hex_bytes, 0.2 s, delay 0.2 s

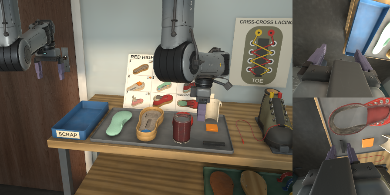R 211 421 932, -1 100 0, 16 0 99, 36. L -425 322 1135, 0 100 0, 99 0 -17, 94. Base. Camera 548, 0 35 94, 100 0 0

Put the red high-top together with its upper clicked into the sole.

72E7FA97B8008008009D0800800800800800800000800800800
